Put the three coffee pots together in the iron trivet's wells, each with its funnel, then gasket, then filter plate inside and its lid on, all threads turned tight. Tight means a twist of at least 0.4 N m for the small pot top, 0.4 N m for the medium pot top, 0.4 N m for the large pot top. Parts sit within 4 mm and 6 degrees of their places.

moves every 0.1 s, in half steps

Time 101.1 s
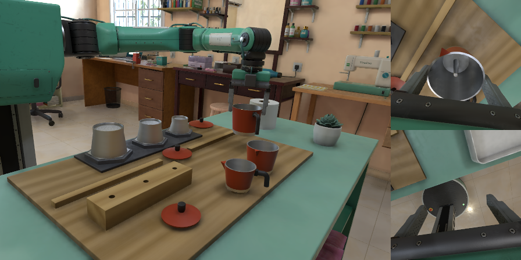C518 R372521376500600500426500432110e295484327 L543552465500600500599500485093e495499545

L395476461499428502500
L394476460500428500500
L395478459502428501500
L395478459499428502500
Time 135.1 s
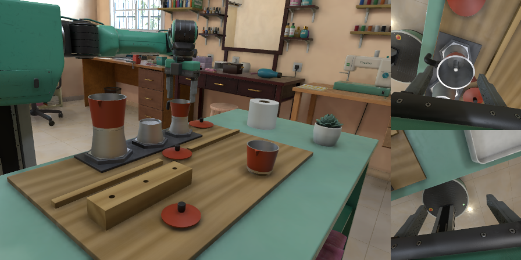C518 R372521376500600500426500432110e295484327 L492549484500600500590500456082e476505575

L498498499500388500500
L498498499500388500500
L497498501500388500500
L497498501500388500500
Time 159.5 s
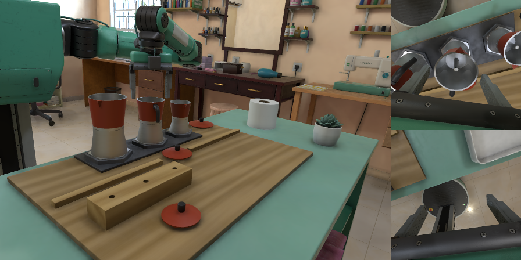C518 R371521376500600500426500432110e295483327 L470543457500600500587500549093e495513544

L500498500500394500500
L498506499500394500500
L497524501500392500500
L499534502500406500500
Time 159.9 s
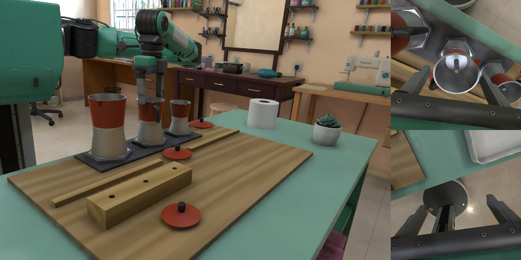C518 R371521376500600500426500432110e295483327 L471547457500600500527500596093e495513544

L498524503500446500500
L497510501500484500479
hold
hold
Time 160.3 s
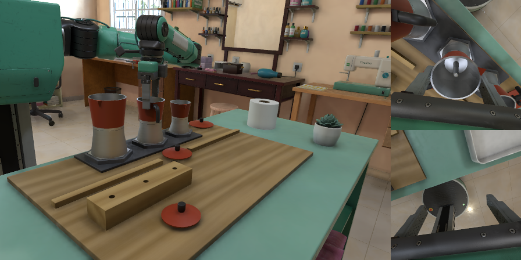C518 R371521376500600500426500432110e295483327 L471549457500600500513500599081e495514545

hold
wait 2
L497498501500544500500e501494498
L497498501500588500500
L497498501500606500500
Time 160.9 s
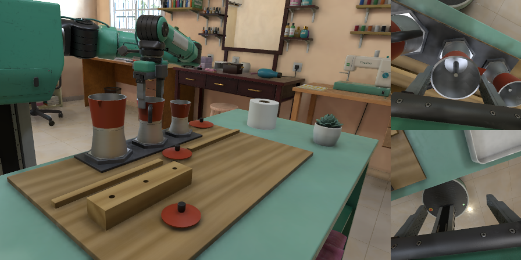C518 R372521376500600500426500432110e295483327 L471549457500600500552500586081e495513545

L497498501500606500500
L499498502500606500500
L499498502498606499500
L499498502498606499500
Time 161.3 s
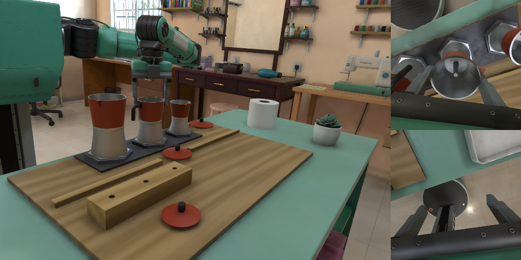C518 R371521376500600500426500432110e295483327 L471549457500600500597501524081e495514545

L497498501498606499500e500498496
L498498499500606500500
L498498499498606499500
L497498501498606499500
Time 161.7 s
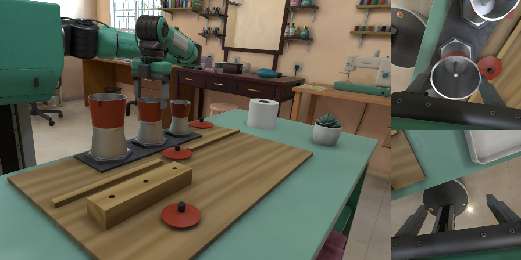C518 R372521376500600500426500432110e295483327 L470549457500600500586500448081e495514545

L497498501498606499500
L498498499498606499500
L498498499498606499500e500494500
L498498499497606501500
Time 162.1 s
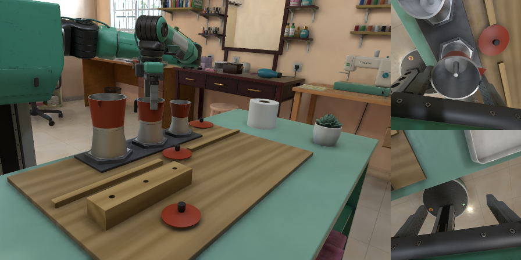C518 R372521376500600500426500432110e295483327 L471549457500600500524500403081e495515545

L498498499497608501500
L498498499497606501500
L498498499499606502500
L498498499499606502500
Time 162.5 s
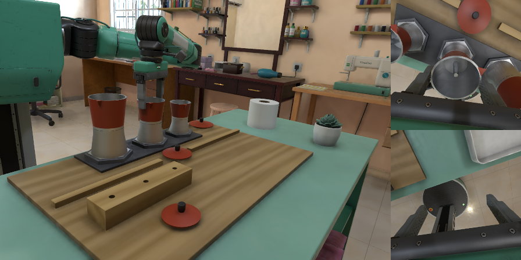C518 R371521376500600500426500432110e295483327 L471549457500600501448501415081e495515544

L497498501497606501500
L497498501497606501500
L497498501498606499500
L496498500500608500500e502498497
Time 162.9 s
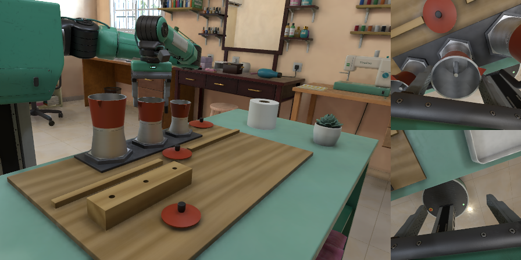C518 R371521376500600500426500432110e295483327 L471549457500600500403500476081e495516545

L497498501500600500500
L497498501499562502500
L497498501499524502500
hold
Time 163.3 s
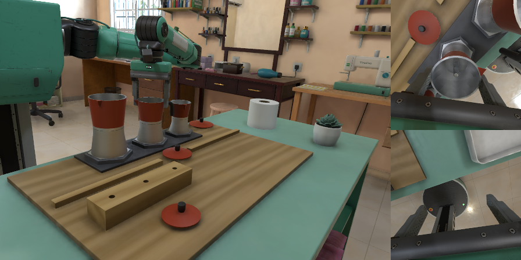C518 R372521376500600500426500432110e295483327 L471549457500600500401500515081e495515545

hold
L497498501500498500512
hold
hold
hold
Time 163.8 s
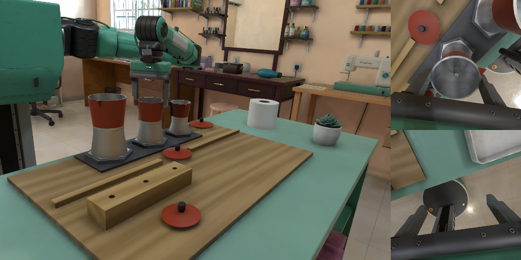C518 R371521376500600500426500432110e295483327 L471549457501600500401501514087e495515545

hold
hold
L497494501
L497474501500488500500
